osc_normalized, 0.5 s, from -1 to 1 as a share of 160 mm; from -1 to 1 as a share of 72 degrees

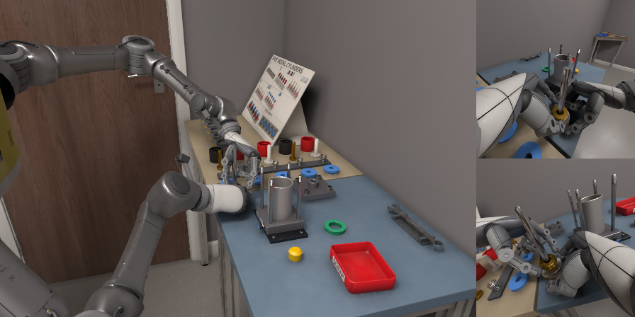R 619 51 16, 31 75 -59, 93 -38 1, 27, tips 13 20 134, 16 77 135, 7 48 68, -11 47 60. L 626 59 49, -37 -49 -79, -79 61 -1, 26, tips 14 -22 134, 17 -80 135, 7 -47 80, -11 -44 71. Base. Camera 444 -741 500, 21 89 -42, 97 -24 -2

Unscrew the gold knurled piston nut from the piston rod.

[0.001, -0.001, 0.000, 0.000, 0.000, 0.000, 0.76, -0.012, -0.005, 0.006, 0.000, 0.000, 0.000, 0.000, 0.000, 0.000, 0.000, 0.000, 0.000, -0.001, -0.015, 0.005, -0.004, 0.001, -0.414, 0.56, 0.005, -0.020, 0.000, -0.003, 0.020, 0.000, 0.000, 0.000, 0.000, 0.000, 0.000, 0.000, 0.000, 0.000, 0.000]
